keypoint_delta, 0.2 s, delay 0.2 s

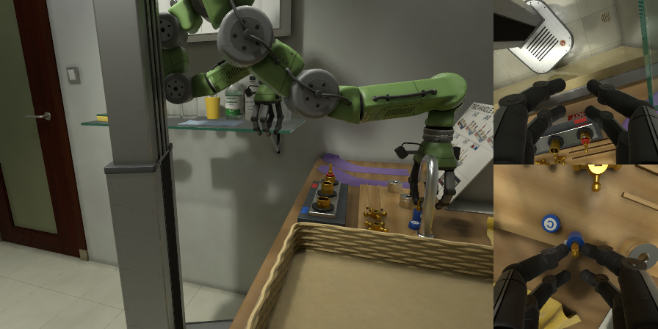R 434 284 693, 0 100 0, 1 0 100, 13, tips 18 -15 147, 18 14 147, -18 13 147, -18 -14 147. L 67 155 1006, 0 100 0, 64 0 77, 24, tips 18 20 147, 18 -20 147, -18 -20 147, -18 20 147. Base. Camera 345, 0 26 97, 100 1 0

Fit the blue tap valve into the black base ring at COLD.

R500500500500499513499499487t500508500i500492500m500492500r500508500 L500500500502500504496500497t500500501i500500500m500500500r500500500 B500500500
